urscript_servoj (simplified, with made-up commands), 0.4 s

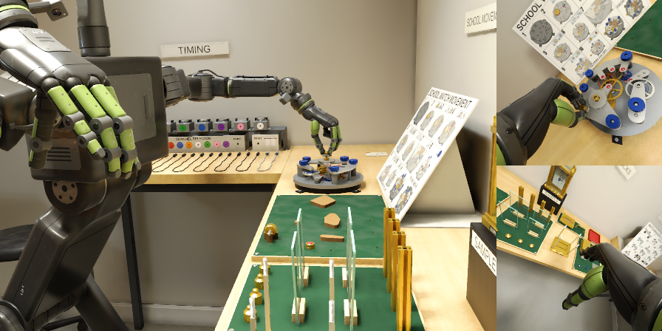R joints -19 79 61 116 86 -96 16, 349 -457 255, 0 0 -100, 100 0 0, 96, tips 15 -12 123, 21 106 124, 4 106 125, -13 107 122, -28 104 102. L joints 105 102 -108 100 91 -48 -7, 400 537 76, 6 0 -100, -100 7 -6, 6, tips 15 -36 124, 23 -59 125, 6 -57 124, -10 -43 57, -22 -41 52. Torso joints 430. Base. Camera 683 -835 344, -36 91 -21, 93 35 -5
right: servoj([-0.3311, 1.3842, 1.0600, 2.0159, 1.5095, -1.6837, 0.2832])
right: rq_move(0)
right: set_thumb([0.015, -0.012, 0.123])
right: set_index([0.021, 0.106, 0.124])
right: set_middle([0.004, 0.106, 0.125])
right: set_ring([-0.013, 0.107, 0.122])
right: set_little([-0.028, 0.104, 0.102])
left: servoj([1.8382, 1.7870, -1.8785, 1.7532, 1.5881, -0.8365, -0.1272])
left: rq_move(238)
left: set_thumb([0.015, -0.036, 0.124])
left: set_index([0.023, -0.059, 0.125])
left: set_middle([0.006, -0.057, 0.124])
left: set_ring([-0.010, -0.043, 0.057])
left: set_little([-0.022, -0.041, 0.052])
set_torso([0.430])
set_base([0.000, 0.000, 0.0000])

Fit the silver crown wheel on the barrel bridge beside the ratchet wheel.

left: servoj([1.8314, 1.7867, -1.8871, 1.7540, 1.5861, -0.8220, -0.1263])
left: rq_move(255)
left: set_thumb([0.015, -0.043, 0.122])
left: set_index([0.023, -0.054, 0.124])
left: set_middle([0.006, -0.054, 0.123])
left: set_ring([-0.010, -0.043, 0.056])
left: set_little([-0.021, -0.041, 0.052])
set_base([0.000, 0.000, -0.0001])
